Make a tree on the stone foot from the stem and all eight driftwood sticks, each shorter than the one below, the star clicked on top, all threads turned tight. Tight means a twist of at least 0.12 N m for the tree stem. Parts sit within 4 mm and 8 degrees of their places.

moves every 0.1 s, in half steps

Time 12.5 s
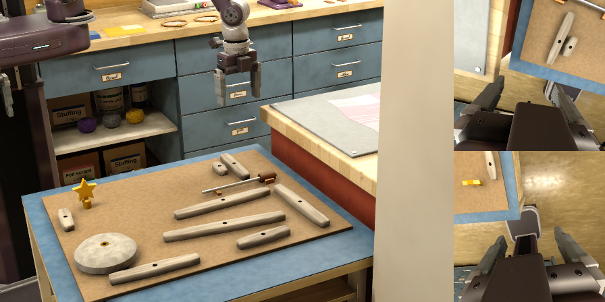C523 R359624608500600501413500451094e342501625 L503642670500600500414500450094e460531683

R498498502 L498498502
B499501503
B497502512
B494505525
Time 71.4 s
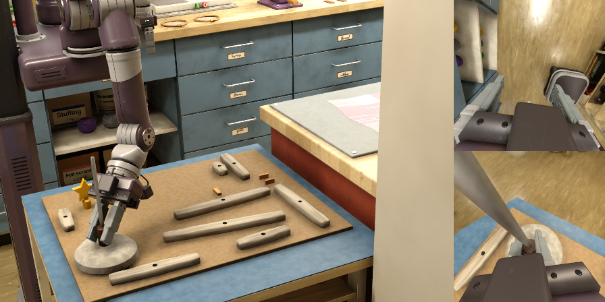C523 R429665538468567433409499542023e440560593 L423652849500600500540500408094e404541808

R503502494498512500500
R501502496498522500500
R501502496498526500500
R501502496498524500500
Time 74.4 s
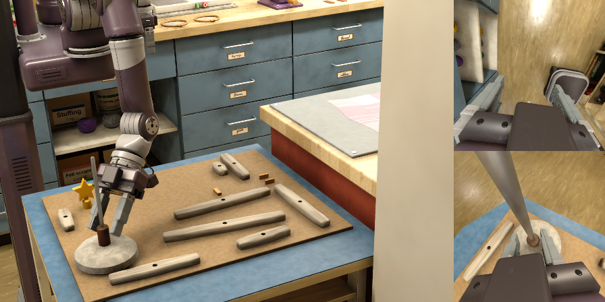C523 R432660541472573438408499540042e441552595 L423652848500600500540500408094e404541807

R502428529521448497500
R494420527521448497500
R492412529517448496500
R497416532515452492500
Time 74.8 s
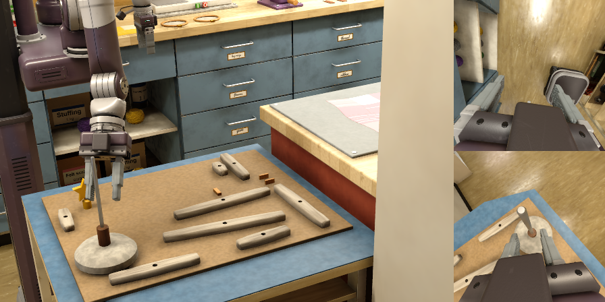C523 R433647546494581441400498509042e428532603 L423652848500600500540500408094e404541807

R520450531521480483500
R545492527526510473500
R560520517529530470500
R563532515530540474500
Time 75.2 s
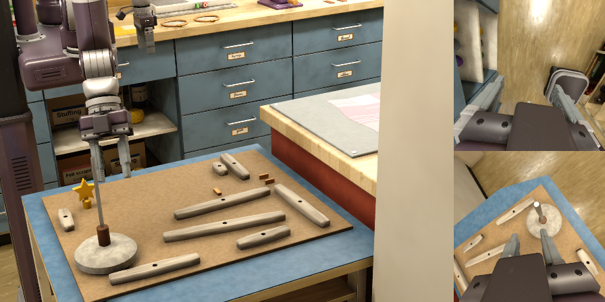C523 R438639552511587453401513501042e426527608 L423652849500600500540500408094e404541808

R563534513529544478500
R565536515529546480500e538532489 Le500500502
R565534515527546484500e537536493 Le500500502
R564534517526548488503
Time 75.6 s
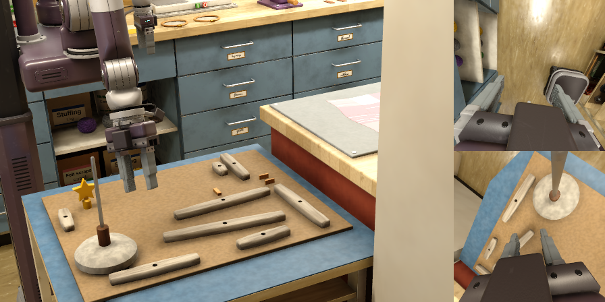C523 R453647555512594470411524540042e433533605 L423652848500600500540500408094e404541808

R563532515526550490500
R563534515525550491500
R561534515525550495500
R559534514525552497500
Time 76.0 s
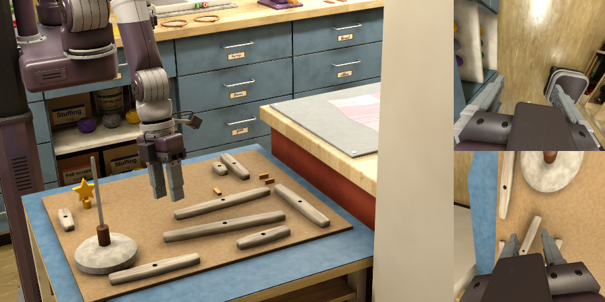C523 R466654558508598484433517572045e442541602 L423652848500600500540500408094e404541808

R559532514522552499500
R557532514520550503500
R551528513518548505500
R543524512513542506500
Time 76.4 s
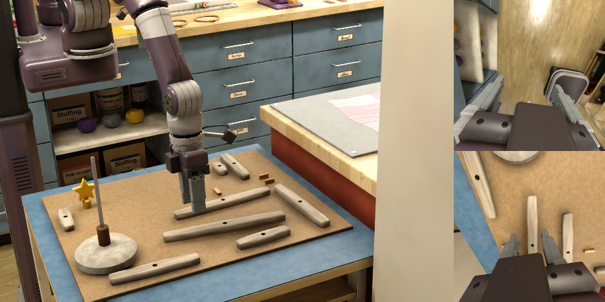C523 R478661561502600497463504593045e451550599 L423652848500600500540500408094e404541808

R525514508508524503500
R508504503502508500500
hold
hold
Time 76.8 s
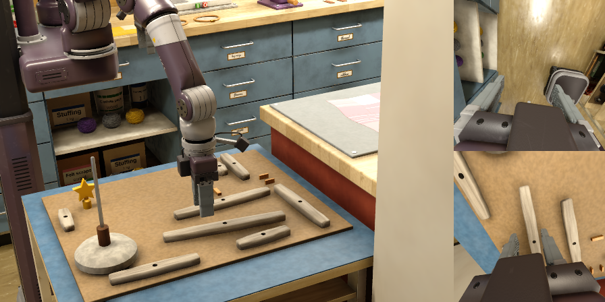C523 R481663562500600500474500596045e454554599 L423652848500600500540500408094e404541808

hold
hold
R497526504500502500500
R495552507
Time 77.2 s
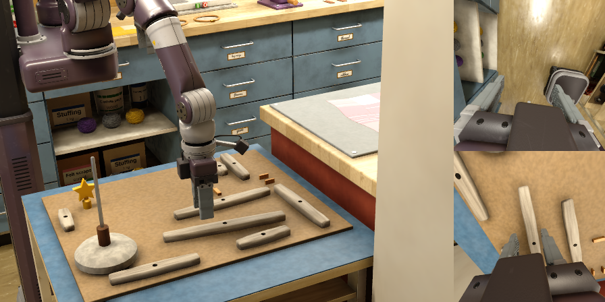C523 R481667562500600500474500597045e454555599 L423652849500600500540500408094e404540808

R495564505
R498556502
R498536500
R498514502
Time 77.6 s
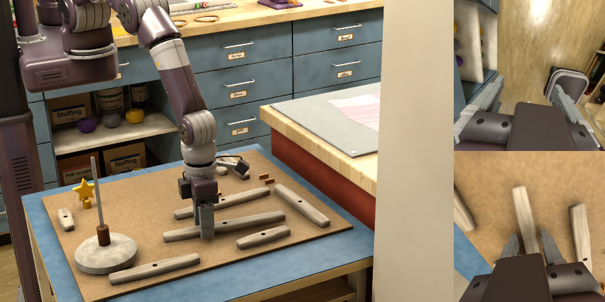C523 R481676563500600500474500597045e455564597 L423652848500600500540500408094e404541808

R498502500
hold
R498498500
R498498500500500500460
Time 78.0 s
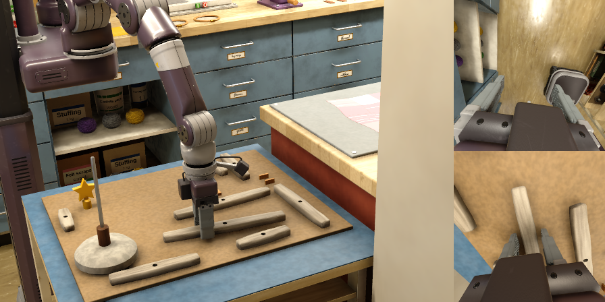C523 R481677563500600500474500597045e455565597 L423652848500600500540500408094e404541808

R498498500500500500460
R498498500500500500473
hold
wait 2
R498470502
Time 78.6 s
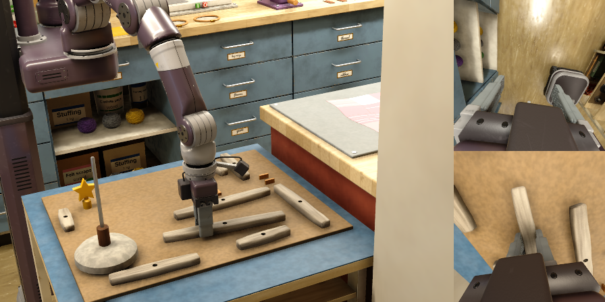C523 R480677563500600500474500597026e455565597 L423652848500600500540500408094e404541808

R498438502
R498408500
R496392499
R492384497500498500500
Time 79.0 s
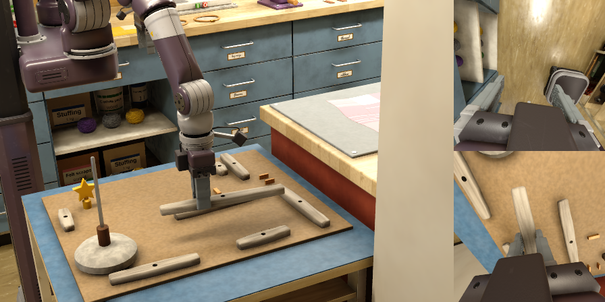C523 R480658563500600499474501597026e453551600 L423652848500600500540500408094e404540808

R484384496502496500500
R473388494502494500500
R463390491502490500500
R450398485502486502500
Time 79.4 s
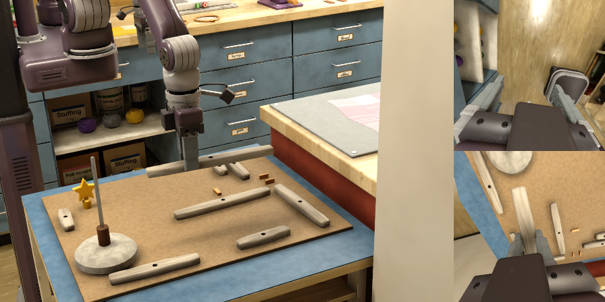C523 R476638561501600500470501595026e447534604 L423652848500600500540500408094e404540808

R436404481502484502500
R422418477500486500500
R411430475500488500500
R401448474
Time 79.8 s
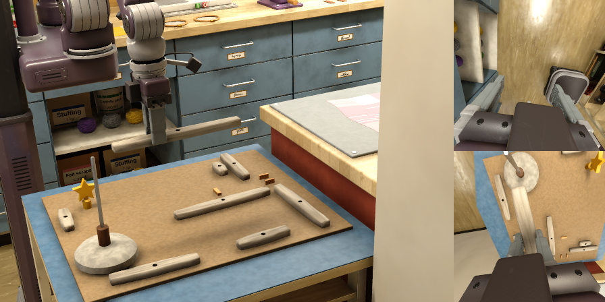C523 R461621557501600499460501592026e436522608 L423652848500600500540500408094e404541808

R393464471502500502500
R389482468502508502500
R387496468502514502500
R389504468500516502500
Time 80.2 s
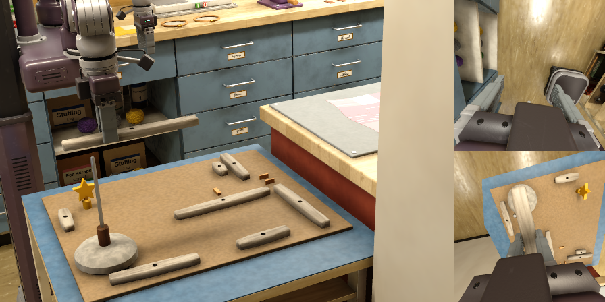C523 R439616551501600500464500593026e425520606 L423652848500600500540500408094e404541808

R393508469500516502500
R411508475500514502500
R432506480500512502500
R461502488
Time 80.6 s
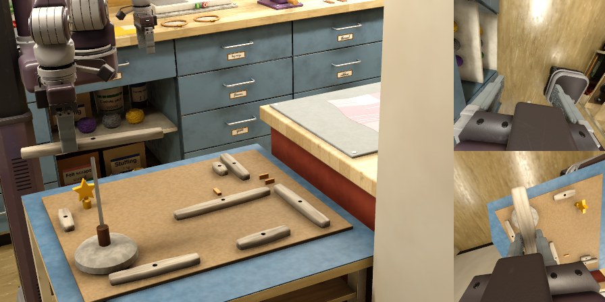C523 R420618546500600501474500597026e417521603 L423651848500600500540500408094e404541808

hold
hold
hold
R502500484
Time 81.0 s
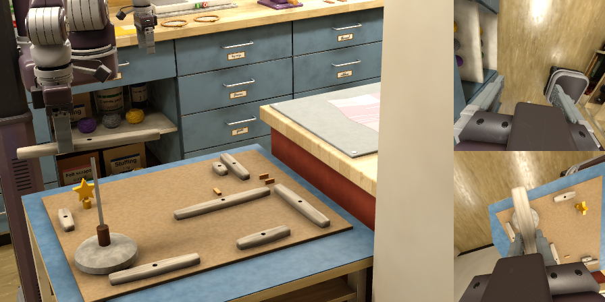C523 R419618545500600500474500597026e416522602 L423652848500600500540500408094e404541808

R504500468
R507502467
R505506477
R502510488
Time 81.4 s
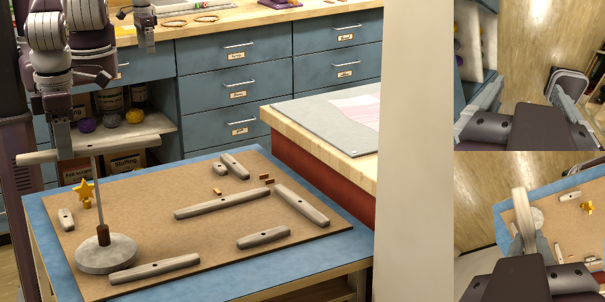C523 R420619539500600501474499597026e416525598 L423651848500600500540500408094e404541808

R501510496
R500512500
R500516502
R498530500
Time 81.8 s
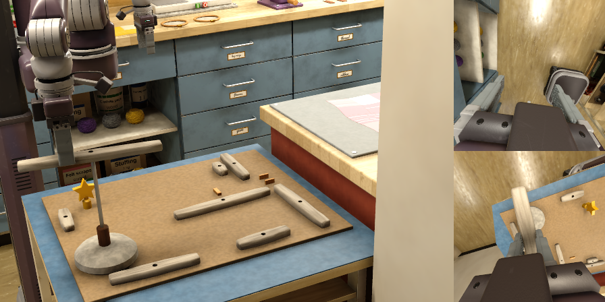C523 R421622539500600500474500597026e417527597 L423652848500600500540500408094e404541808

R498544500
R498564500
R498578500498500500500
R498588500
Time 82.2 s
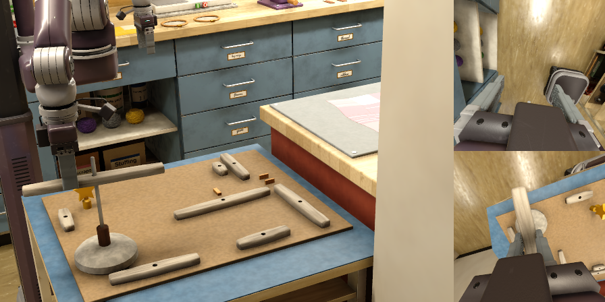C523 R420634539500600501474499597026e417534593 L423652848500600500540500408094e404541808

R498588500
R498588500
R500580500
R500564500
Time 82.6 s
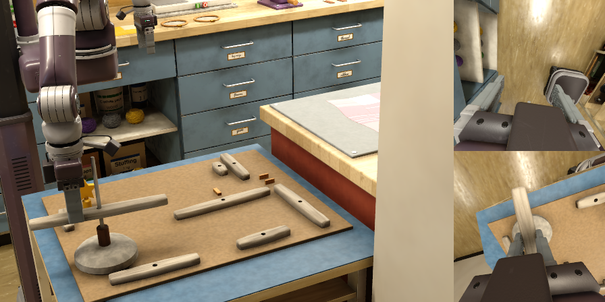C523 R420654539500600500475500597026e417546588 L423652848500600500540500408094e404541808

R498544500
R498522500
hold
hold
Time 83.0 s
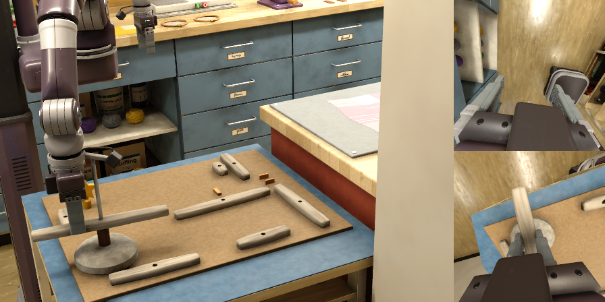C523 R420658539500600500474500597026e417550586 L423652848500600500540500408094e404541808

R498498500500500500518
hold
hold
hold
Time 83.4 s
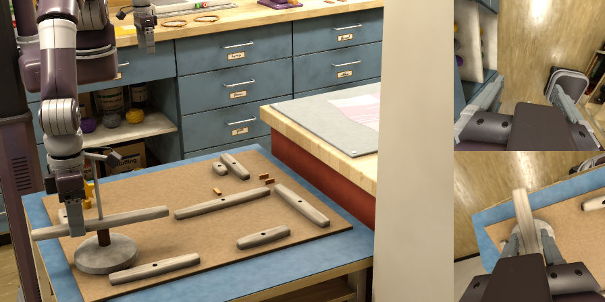C523 R420658539500600500474500597044e417550586 L423651848500600500540500408094e404541808

R500494500
R500472500
R500444502
R499416504
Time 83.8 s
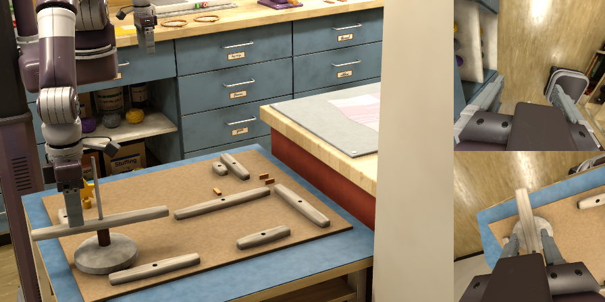C523 R420651539500600500474500597044e417546588 L423651848500600500540500408094e404540808

R499400510
R491404533
R485424561
R492458586
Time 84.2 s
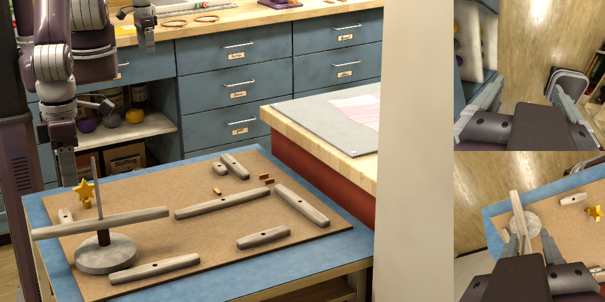C523 R419633547500600499474501597044e416530597 L423651848500600500540500408094e404540808

R511490596502498500500
R543520585502496500500
R572536565502496500500
R590546549502494498500
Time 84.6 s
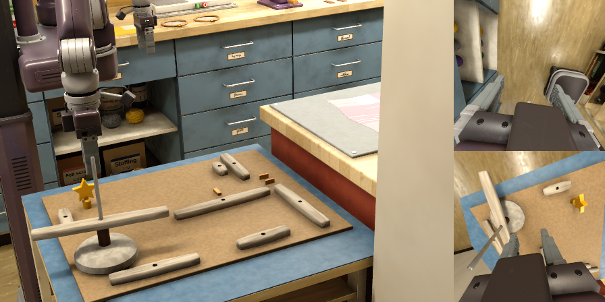C523 R429637563499600499472501596044e420524605 L423652849500600500540500408094e404540808

R593546543502492498500
R593546545502492498500
R593544545500492498500
R593546545500490498500
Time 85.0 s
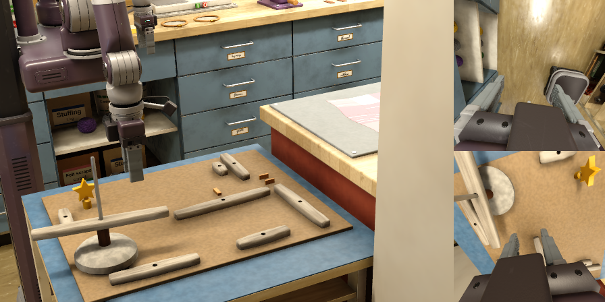C523 R448647572499600500467500594044e432529605 L423652848500600500540500408094e404540808

R593546543500490498500
R593546543500492498500
R593546543500492498500
R591544543500492498500
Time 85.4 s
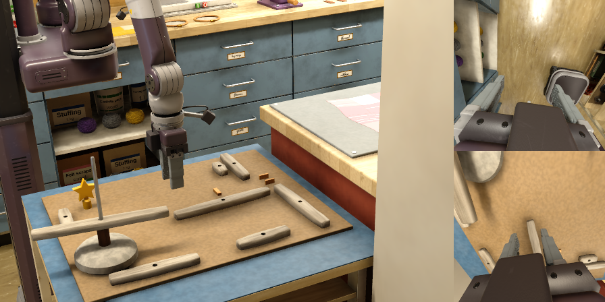C523 R467657581499600500461500592044e446537607 L423652848500600500540500408094e404540808

R587542543500492498500
R574534537
R555526526501496496500
R530514514
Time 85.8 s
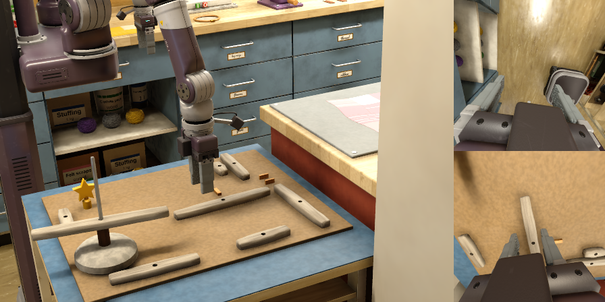C523 R480663587499600500458500591044e457544610 L423652849500600500540500408094e404540808

hold
hold
hold
R498528502500502500500
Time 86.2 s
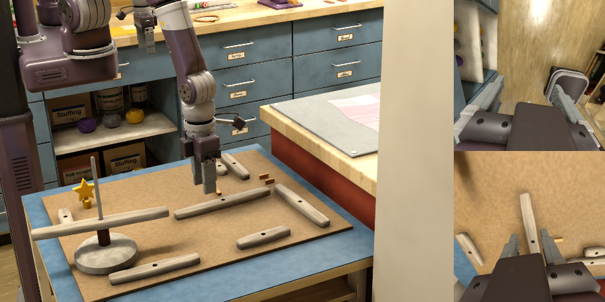C523 R481664588500600500457500590044e458545611 L423652849500600500540500408094e404540808

R495554503500504500500
R496564501
R496556499
R498536500
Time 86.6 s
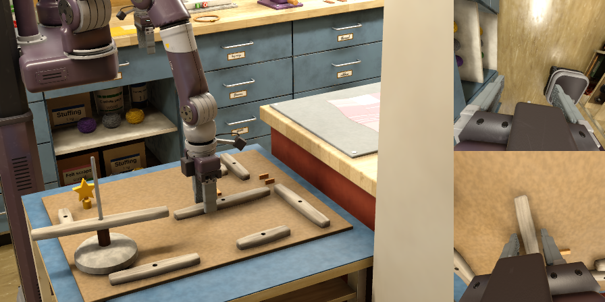C523 R480676588500600500459500591044e460554608 L423652848500600500540500408094e404541808

R498516500
hold
hold
R498498500500500500460
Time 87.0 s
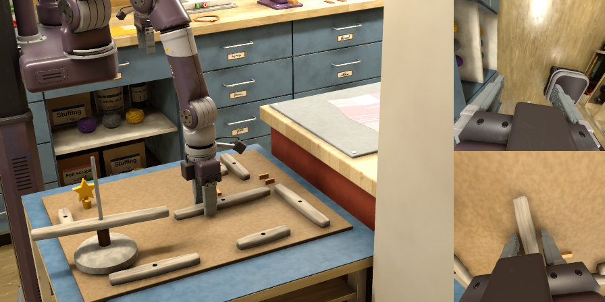C523 R481678588500600500459500591044e460556608 L423652849500600500540500408094e404541808

R498498500500500500460
R498498500500500500461
hold
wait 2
R498468500
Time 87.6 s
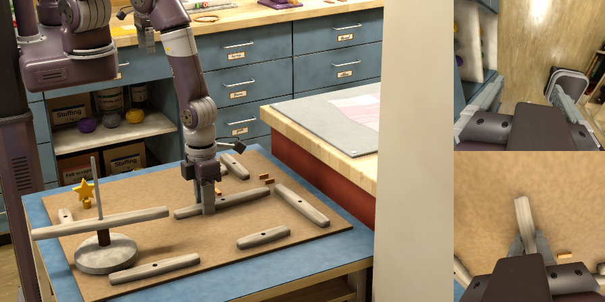C523 R480678588500600500459500591026e460556608 L423652848500600500540500408094e404541808

R494436497500498500500
R482410485500492500500
R465402475502486500500
R453398463502482500500
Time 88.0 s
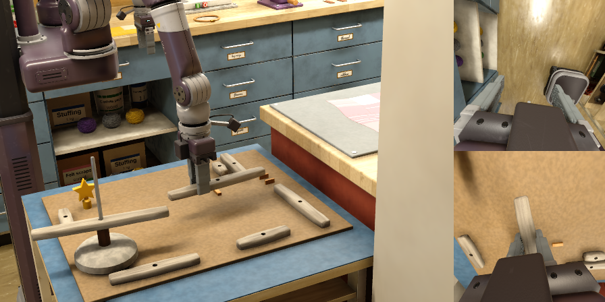C523 R477661585501600500454501589026e455542609 L423652849500600500540500408094e404540808

R446402456500478502500
R442404453500476502500
R442406455502476502500
R442404455502476502500
